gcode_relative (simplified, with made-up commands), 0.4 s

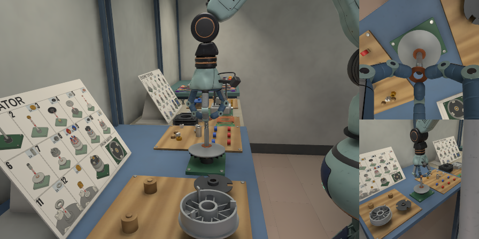R 386 137 136, 0 0 -100, 64 77 0, 22, tips 0 -21 132, 16 9 132, -16 10 132. Base. Camera 97 789 342, 48 -83 -27, -87 -49 -4

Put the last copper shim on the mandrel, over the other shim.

G91 G1 X1.5 Y2.0 Z-16.2 A-0.4 B0.6 C0.0 S7.7
